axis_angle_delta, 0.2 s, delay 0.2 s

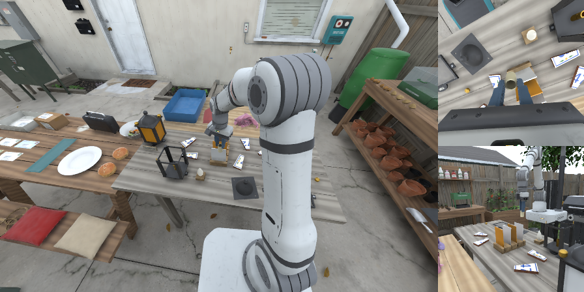R 523 186 231, 0 -1 -100, 41 91 -1, 24. Base. Camera 4 156 760, 69 5 -72, 7 -100 0

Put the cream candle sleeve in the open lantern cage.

position: -1.0 10.2 2.1; rotation: 0.09 -0.06 -0.99 3.8; gripper: 1.8
base: 0.0 0.0 0.0
